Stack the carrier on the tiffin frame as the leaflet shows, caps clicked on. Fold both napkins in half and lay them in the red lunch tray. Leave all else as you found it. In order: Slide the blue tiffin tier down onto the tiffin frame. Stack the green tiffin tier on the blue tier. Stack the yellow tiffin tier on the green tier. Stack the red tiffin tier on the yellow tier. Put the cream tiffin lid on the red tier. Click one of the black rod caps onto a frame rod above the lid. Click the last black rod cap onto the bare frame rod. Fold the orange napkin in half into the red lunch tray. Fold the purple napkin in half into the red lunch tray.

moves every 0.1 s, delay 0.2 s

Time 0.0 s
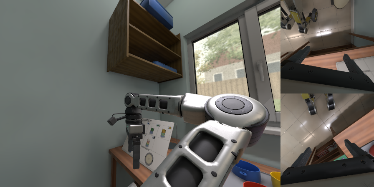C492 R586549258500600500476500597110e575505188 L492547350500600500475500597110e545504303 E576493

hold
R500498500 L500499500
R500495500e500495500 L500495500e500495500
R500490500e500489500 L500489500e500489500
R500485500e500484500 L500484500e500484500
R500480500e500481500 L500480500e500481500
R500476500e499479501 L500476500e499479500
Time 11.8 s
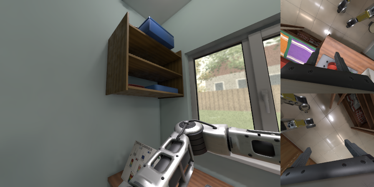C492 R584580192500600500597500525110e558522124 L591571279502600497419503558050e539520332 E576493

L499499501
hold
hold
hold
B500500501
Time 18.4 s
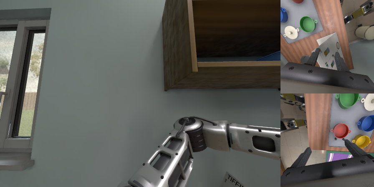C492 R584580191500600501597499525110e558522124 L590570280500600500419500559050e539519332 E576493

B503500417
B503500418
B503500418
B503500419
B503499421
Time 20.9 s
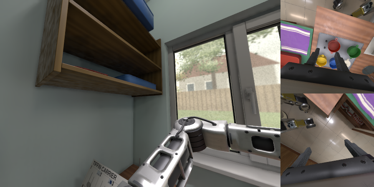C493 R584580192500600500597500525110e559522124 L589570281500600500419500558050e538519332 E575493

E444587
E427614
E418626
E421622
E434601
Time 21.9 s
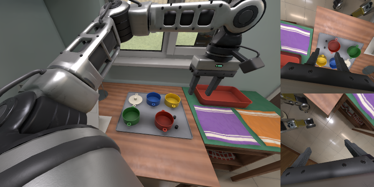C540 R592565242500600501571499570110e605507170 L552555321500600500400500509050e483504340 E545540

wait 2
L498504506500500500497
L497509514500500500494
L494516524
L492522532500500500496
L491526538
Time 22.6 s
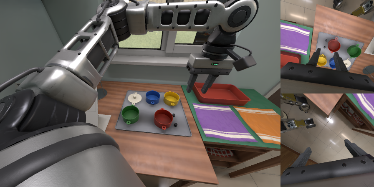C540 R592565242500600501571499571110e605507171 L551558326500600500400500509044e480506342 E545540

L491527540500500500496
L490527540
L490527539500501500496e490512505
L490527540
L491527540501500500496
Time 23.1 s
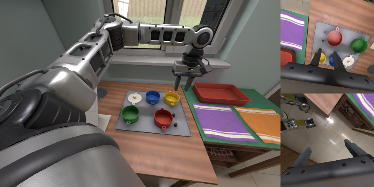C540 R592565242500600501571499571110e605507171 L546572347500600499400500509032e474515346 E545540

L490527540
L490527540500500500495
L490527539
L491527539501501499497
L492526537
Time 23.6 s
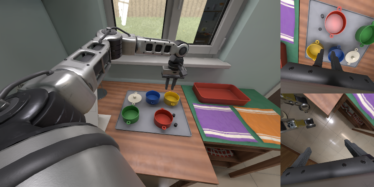C540 R592565242500600501571499571110e605507171 L541587369499600499400499510023e473524348 E545540

L493526533
L495524523
L497522514e509509497
L498516506
L500510502
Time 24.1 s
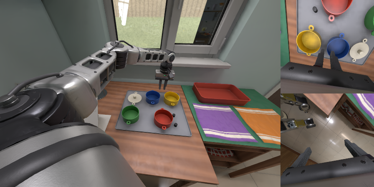C540 R592565242500600501571499571110e605507171 L537601385500600500401500511020e477532347 E545540

L500505500
hold
hold
hold
L501504500
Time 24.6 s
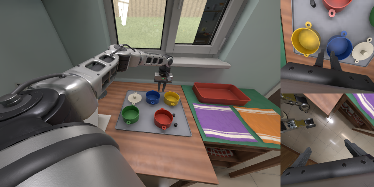C540 R592565242500600501571499571110e605507171 L536605386500600500401500511020e478533347 E545540

L501509499
L501516499500500501500
L500520500
L500522500
L500521500
L500520500
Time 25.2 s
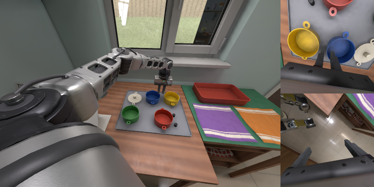C540 R592565242500600501571499571110e605507171 L537614386499600500401499510020e480538346 E545540

L500518500
L500514500
L500508500
L500504500
L500501500
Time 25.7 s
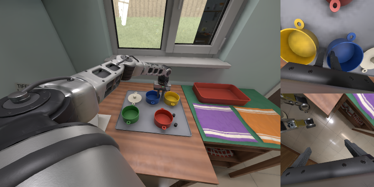C540 R592565242500600501571499571110e605507171 L537622386499600500401499510020e482543345 E545540

hold
L500499500500500500480
hold
L500500500
hold
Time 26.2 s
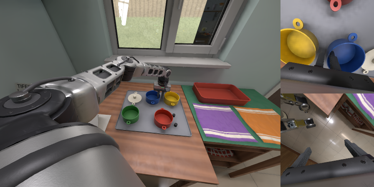C540 R592565242500600501571500571110e605507171 L537623386500600500401500510004e482543345 E545540

hold
hold
L500493500
L500484500
L500470500
L499460500e490477504
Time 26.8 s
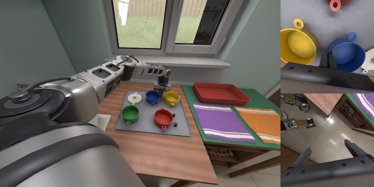C540 R592565242500600501571500571110e605507171 L537620386500600500401500510004e481542346 E545540

L493457501500502500500e486473505
L485461500500506501500
L473468501499511501500
L463474502499515500500
L456478503500517500500
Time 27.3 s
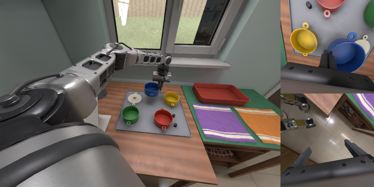C540 R592566242500600501571500571110e605507171 L530600386499600500402499519004e471531349 E545540

L454479503500518500500
L454480502500518501500
L454480502500518501500
L454479502499519500500
L454479503499519500500
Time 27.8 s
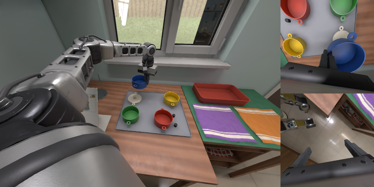C540 R592566242500600501571500571110e605507171 L505589388500600501414500551004e446527347 E545540

L454480503500518501500
L455480502500518501500
L454480502500519501500
L454480503500519501500
L454479503500518500500
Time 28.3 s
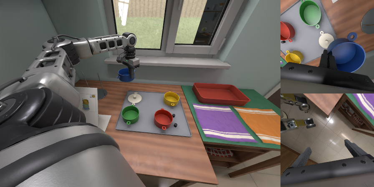C540 R592566242500600501571500571110e605507171 L480578389500600500437500578004e427527340 E545540

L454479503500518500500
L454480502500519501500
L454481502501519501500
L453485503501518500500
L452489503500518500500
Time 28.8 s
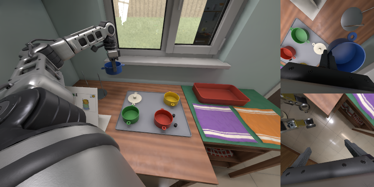C540 R592566242500600501571500571110e605507171 L454567391500600500468500595004e415530333 E545540

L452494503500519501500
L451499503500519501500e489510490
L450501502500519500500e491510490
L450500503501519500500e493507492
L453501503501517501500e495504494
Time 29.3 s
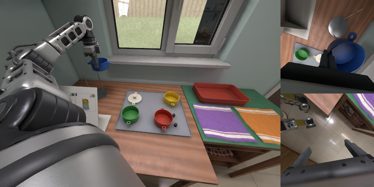C540 R592564242500600501571500571110e605507171 L425563393501600500506500600003e409533327 E545540

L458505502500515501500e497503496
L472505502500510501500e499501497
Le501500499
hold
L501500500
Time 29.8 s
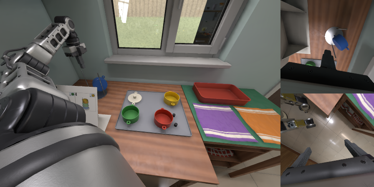C540 R593565242500600501571499571110e605507171 L410565394500600500524500597000e407535326 E545540

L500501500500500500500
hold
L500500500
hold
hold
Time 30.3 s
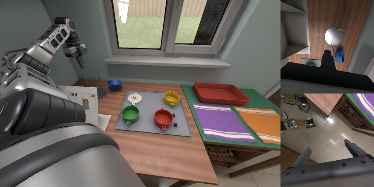C540 R592565242500600501571500571110e605507171 L410565394500600500524500597000e407535326 E545540

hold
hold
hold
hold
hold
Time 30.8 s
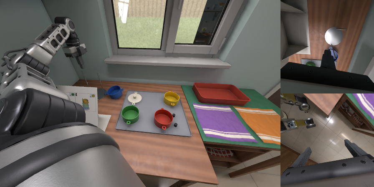C540 R592565242500600501571499571110e605507171 L410565394500600500524500597000e407535326 E545540

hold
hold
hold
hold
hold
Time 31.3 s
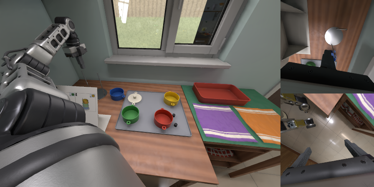C540 R592565242500600501571499571110e605507171 L410565394500600500524500597000e407535326 E545540

hold
L505504499
L511510498500500500510
L520518496500500500508
L528524495500500500510
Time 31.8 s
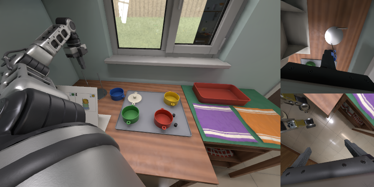C540 R592565242500600501571499571110e605507171 L412567393500600500525500597000e407536325 E545540

L532529494
L534530494500499500503
L534530494
L534530494500500499504
L535530494
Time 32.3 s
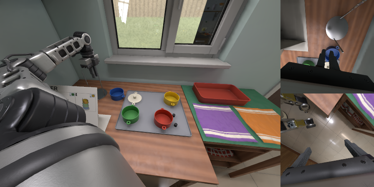C540 R592565242500600501571499571110e605507171 L431584390499600500524500597017e405537323 E545540

L534530494500500499503
L531529494
L528528495
L519525497500500500500
L511522498
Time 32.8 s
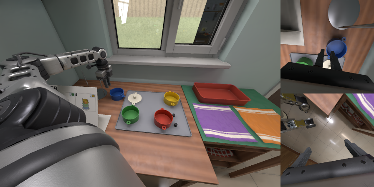C540 R592565242500600501571499571110e605507171 L448600387500600500524500597020e408536326 E545540

L504516499
L501510500
hold
L500501500
hold
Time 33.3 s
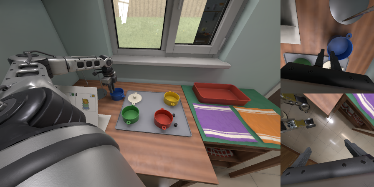C540 R592565242500600501571499571110e605507171 L450606386500600500524500597020e410535328 E545540

hold
L499504500
L499509500
L499515501
L499520501
L500522500
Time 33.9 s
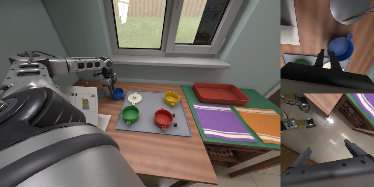C540 R592565242500600501571499571110e605507171 L449611386500600500524500597020e410535329 E545540

L500521500
L500520500
L500518500
L500513500
L500508500
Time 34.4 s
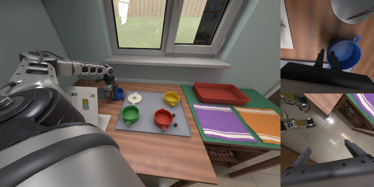C540 R592565242500600501571499571110e605507171 L449622386500600500524500597020e414535332 E545540

L500504500
hold
hold
L500500500500499500480
hold
hold
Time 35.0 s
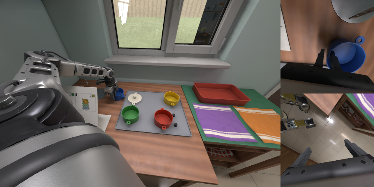C540 R592565242500600501571499571110e605507171 L449624386500600500524500597020e415535333 E545540

hold
hold
hold
L500493500
L500484500
L500471501
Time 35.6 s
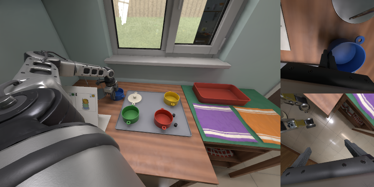C540 R592565242500600501571500571110e605507171 L449623386500600500523500597004e414535332 E545540

L500461500
L499455500
L497452501500498500500
L495451502500496500500
L492451502500495500500
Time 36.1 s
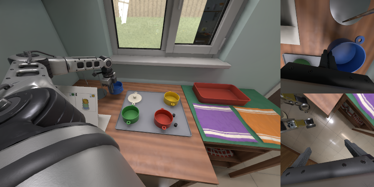C540 R592565242500600501571500571110e605507171 L448602386500600500522500598004e409535327 E545540

L491450502500494500500
L490450502500494500500
L489451502500494500500
L487454503501494500500
L480464504501493500500
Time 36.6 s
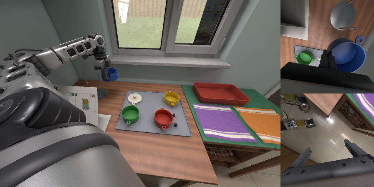C540 R592565242500600501571500571110e605507171 L443575387500600500511500599004e408534326 E545540

L471476506500493500500
L460488508500494500500
L454497509500494500500
L454502509500494500500
L458504508501495501500
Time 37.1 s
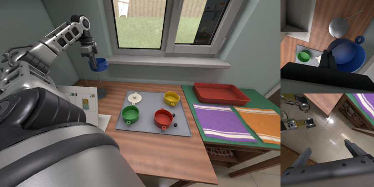C540 R592565242500600501571500571110e605507171 L425563391501600499498501600004e407534326 E545540

L468506507501497501500
L479508504501498501500
L489507503
L494505502
hold
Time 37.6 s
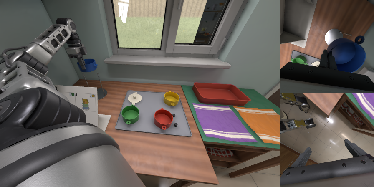C540 R592565242500600501571499571110e605507171 L410567394500600500492500600004e407534325 E545540

L500500500
hold
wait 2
L500502500
L501506500
L501512501500501500500
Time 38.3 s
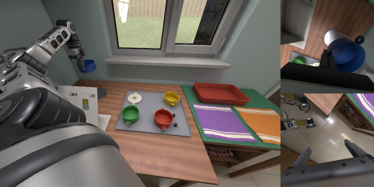C540 R592565242500600501571500571110e605507171 L409568394500600500492500600004e407534325 E545540

L501517501
L500520500
L500519500
L500518500
L501517500
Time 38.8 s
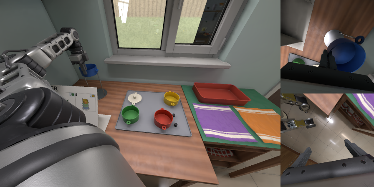C540 R592565242500600501571499571110e605507171 L410578394500600500493500600004e405535324 E545540

L500520500
L500526500
L500532500
L500536500
L500537500
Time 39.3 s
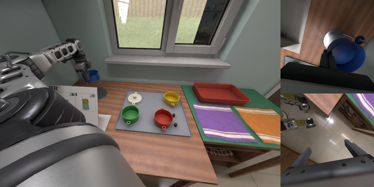C540 R592565242500600501571499571110e605507171 L410591394500600499493501600004e404535323 E545540

L500537500
L500537500
L500537500
L500534500
L500529501501500500500
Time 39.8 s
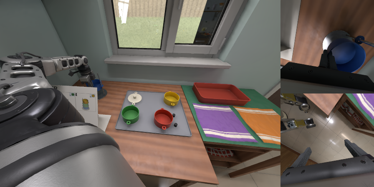C540 R592565242500600501571499571110e605507171 L410614394500600499493501600004e407535326 E545540

L500521501
L500513500
L500507500
L500504500
hold
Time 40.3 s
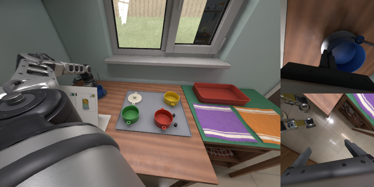C540 R592565242500600501571499571110e605507171 L410623395500600500493500600004e411536330 E545540

hold
L500500500
hold
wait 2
L500501500500500500516
hold
